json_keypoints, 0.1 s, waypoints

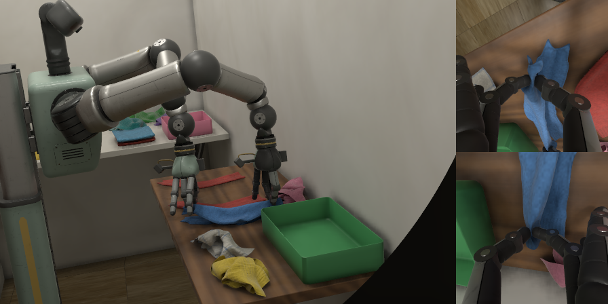R 567 -280 57, -3 -17 -99, -1 99 -17, 0, tips 0 -10 144, 23 84 143, 0 7 145, -23 78 145. L 347 -212 58, -4 -20 -98, 54 82 -19, 1, tips 0 11 144, 23 -88 140, 0 -8 145, -23 -78 145. Base. Camera -3 -1859 686, 27 92 -27, 95 -30 -9
{"right": {"points": [571.5, -259.7, 174.9, 567.5, -289.8, 58.4, 567.3, -269.9, 55.0], "thumb": [0.0, -10.4, 143.8], "index": [23.0, 84.2, 143.0], "middle": [0.0, 7.5, 144.8], "ring": [-23.0, 77.5, 145.1]}, "left": {"points": [351.7, -187.4, 175.0, 352.8, -203.1, 55.5, 341.4, -220.5, 59.6], "thumb": [0.0, 11.1, 143.8], "index": [23.0, -88.4, 140.4], "middle": [0.0, -7.8, 145.0], "ring": [-23.0, -77.5, 145.1]}, "base": [0.0, 0.0, 0.000]}

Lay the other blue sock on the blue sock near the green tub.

{"right": {"points": [572.2, -258.9, 163.8, 569.1, -283.2, 45.9, 569.2, -263.3, 43.6], "thumb": [0.0, -3.4, 140.7], "index": [23.0, 88.2, 140.6], "middle": [0.0, -3.3, 139.9], "ring": [-23.0, 77.6, 145.0]}, "left": {"points": [351.1, -188.0, 164.4, 353.8, -197.2, 44.4, 343.2, -214.0, 47.1], "thumb": [0.0, 3.6, 140.8], "index": [23.0, -89.2, 140.2], "middle": [0.0, 1.7, 140.8], "ring": [-23.0, -77.7, 145.0]}, "base": [0.1, 0.1, 0.000]}
